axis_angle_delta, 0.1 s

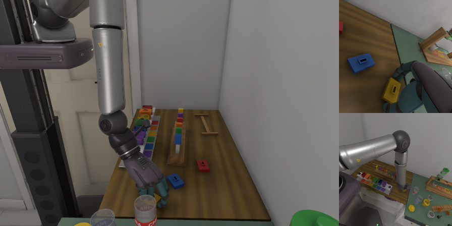R 410 -379 19, 0 0 -100, 79 -61 0, 64, tips 15 7 125, 23 87 126, 6 86 125, -10 40 66, -21 39 60. Camera 438 -843 493, 4 91 -42, 100 -4 1

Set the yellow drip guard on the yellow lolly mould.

position: 0.0 0.0 -0.5; rotation: -0.77 -0.60 -0.21 0.1; gripper: 6.0; thumb: 0.0 0.6 0.0; index: 0.0 -0.5 0.0; middle: 0.0 -0.5 0.0; ring: 0.0 0.0 0.0; little: 0.0 0.0 0.0
